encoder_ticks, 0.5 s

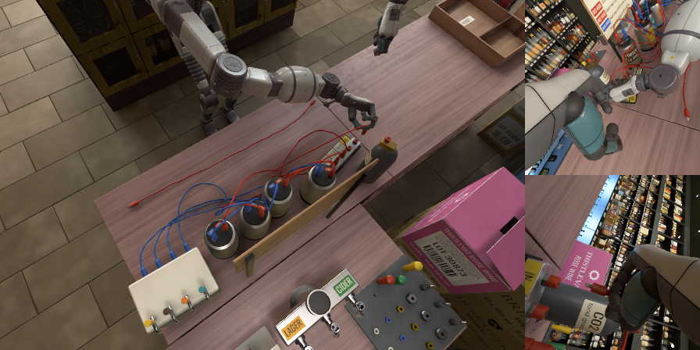R joints 113 2 -108 74 -9 -60 32, 955 215 161, 91 -38 -15, 40 91 12, 0, tips 25 47 133, 28 64 136, 9 56 79. L joints 147 70 -109 98 110 -60 -16, 738 385 323, 0 0 -100, -75 66 0, 11, tips 24 -36 133, 26 -80 135, 9 -55 93. Torso joints 413. Base. Camera 1218 -566 1184, -31 27 -91, 58 81 4
3335,2074,814,2890,1941,1367,2415,0,25,47,133,28,64,136,9,56,79,3719,2839,806,3163,3300,1369,1861,11,24,-36,133,26,-80,135,9,-55,93,413,0,0,2048

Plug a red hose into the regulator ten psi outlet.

3336,2125,783,2917,1922,1387,2413,0,25,56,129,29,55,130,9,56,79,3717,2840,806,3163,3301,1371,1860,11,24,-36,133,26,-80,135,8,-55,92,414,0,0,2048
